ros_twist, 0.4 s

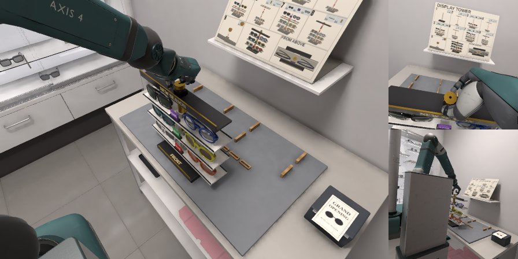R 249 -478 345, 48 -10 -87, -28 -96 -4, 23, tips 15 20 124, 15 72 125, 7 44 66. Base. Camera -196 -159 712, 54 -44 -71, -66 -75 -3

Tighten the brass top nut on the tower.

twist: {linear: {x: 0.007, y: 0.002, z: 0.000}, angular: {x: -0.23, y: 1.29, z: 1.64}}
gripper: {position: 0.023}
thumb: {thumb_x: 0.000, thumb_y: 0.000, thumb_z: 0.000}
index: {index_x: 0.000, index_y: -0.004, index_z: 0.002}
middle: {middle_x: 0.000, middle_y: 0.001, middle_z: 0.011}
cmd_vel: {linear: {x: 0.000, y: 0.000}, angular: {z: 0.000}}
